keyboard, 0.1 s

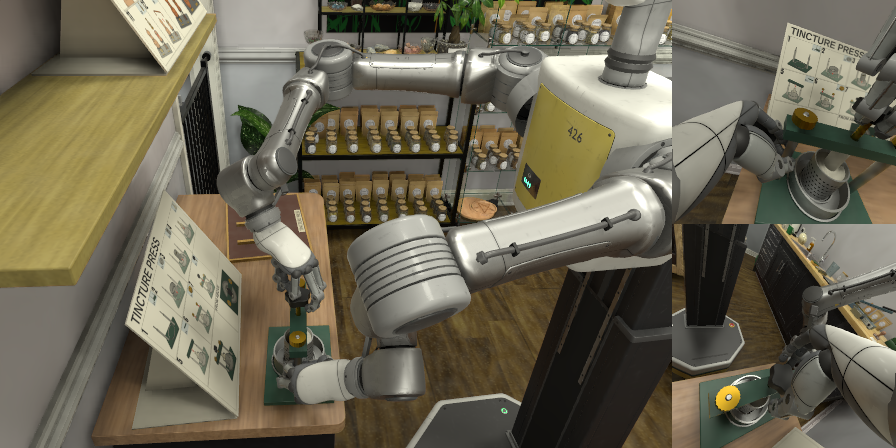R -59 644 722, -1 100 0, 76 0 -65, 61, tips 12 12 134, 26 89 136, 7 89 135, -11 44 71. L -52 756 639, -31 64 70, 92 0 40, 8, tips 16 -37 134, 26 -61 136, 7 -62 135, -11 -46 60. Base. Camera 1600, 1 56 83, 100 -2 0

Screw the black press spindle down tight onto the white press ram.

R> q12 L> x8 thumb 0 2 1 index 0 -1 0
